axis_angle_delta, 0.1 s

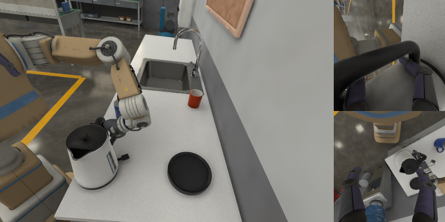R 279 56 1333, 0 0 -100, 0 100 0, 126, tips 0 -74 146, 0 74 147. L 292 252 996, -67 -46 -59, 49 32 -81, 41, tips 0 30 146, 0 -27 147. Camera 730 37 1527, -37 67 -64, 83 56 10

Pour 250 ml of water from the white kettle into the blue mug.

right rotation: 0.65 -0.76 -0.06 0.1
left position: -0.3 -0.2 0.1; rotation: -0.88 0.06 -0.48 2.1; gripper: 7.7; thumb: 0.0 1.4 0.0; index: 0.0 -2.4 -0.1
